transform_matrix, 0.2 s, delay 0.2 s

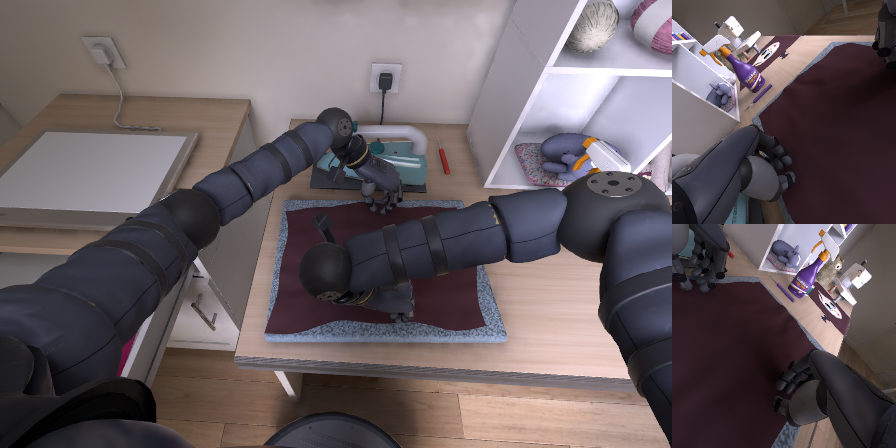R 384 1 777, 0 0 -100, 50 -86 0, 10, tips 16 36 124, 21 59 125, 4 62 125, -12 61 122, -27 63 109. L 614 49 777, 0 0 -100, -11 99 0, 10, tips 15 -36 124, 21 -60 125, 4 -62 125, -13 -60 121, -27 -62 109. Base. Head 15 52. Camera 122 19 1335, 59 16 -79, 26 -97 0
right matrix: 0.863 0.505 0.002 0.384 0.505 -0.863 -0.001 0.001 0.001 0.002 -1.000 0.777; gripper: 0.010; thumb: 0.016 0.036 0.124; index: 0.021 0.059 0.125; middle: 0.004 0.062 0.125; ring: -0.012 0.061 0.122; little: -0.027 0.063 0.109
left matrix: -0.994 -0.111 0.002 0.614 -0.111 0.994 -0.003 0.049 -0.002 -0.003 -1.000 0.777; gripper: 0.010; thumb: 0.015 -0.036 0.124; index: 0.021 -0.060 0.125; middle: 0.004 -0.062 0.125; ring: -0.013 -0.060 0.121; little: -0.027 -0.062 0.109
base: 0.000 0.000 0.000
head: 0.260 0.909

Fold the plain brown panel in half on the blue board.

right matrix: 0.863 0.505 -0.001 0.384 0.505 -0.863 -0.001 0.001 -0.001 0.000 -1.000 0.774; gripper: 0.003; thumb: 0.015 0.039 0.124; index: 0.021 0.055 0.125; middle: 0.003 0.061 0.125; ring: -0.012 0.054 0.122; little: -0.027 0.055 0.110
left matrix: -0.994 -0.112 -0.001 0.615 -0.112 0.994 0.000 0.049 0.001 0.000 -1.000 0.774; gripper: 0.003; thumb: 0.015 -0.040 0.125; index: 0.021 -0.058 0.125; middle: 0.004 -0.057 0.126; ring: -0.013 -0.053 0.122; little: -0.027 -0.055 0.109
